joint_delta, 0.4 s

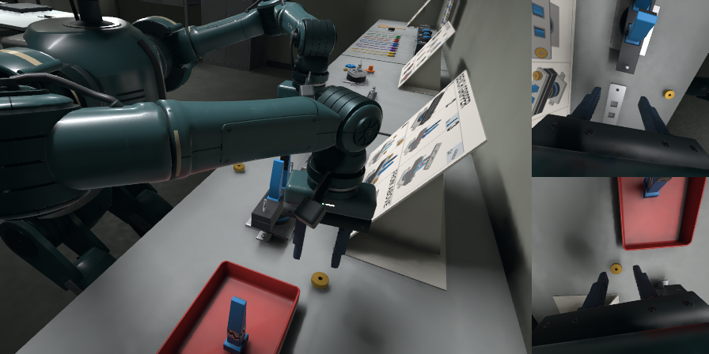R joints 112 44 -109 88 -74 87 -47, 512 -247 82, 0 0 -100, -100 4 0, 44. L joints 112 18 -99 90 -69 88 -30, 451 29 118, 0 -1 -100, -98 18 -1, 66. Torso joints 261. Base. Camera 485 -604 428, -13 83 -54, 98 20 7

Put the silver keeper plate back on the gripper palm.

R478466503472495482491500 L464635469563446482426500 B500500500
